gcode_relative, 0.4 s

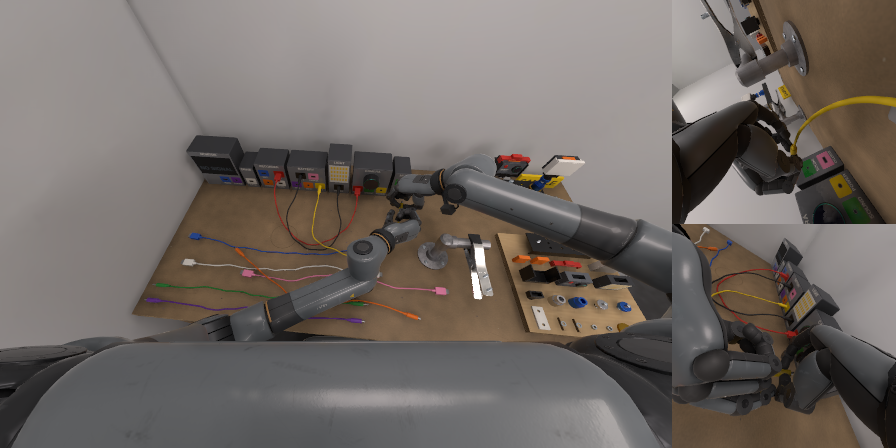R 519 -194 896, 1 6 -100, 59 81 6, 0, tips 17 34 107, 25 54 108, 6 45 63, -14 43 56. L 488 -188 911, 96 -12 -25, 11 99 -2, 14, tips 25 -24 124, 26 -73 124, 6 -35 76, -12 -33 68. Base. Head 0 58. Camera 119 0 1441, 53 0 -85, 0 -100 0

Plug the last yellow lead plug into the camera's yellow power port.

T1 G91 G1 X0.0 Y0.0 Z0.0 A0.0 B0.0 C0.0 S0.5
T1 M100 (thumb) -0.6 -5.5 2.7
T1 M100 (index) 0.5 4.5 3.5
T2 G91 G1 X-8.4 Y0.7 Z-0.1 A0.0 B0.0 C0.0 S13.8
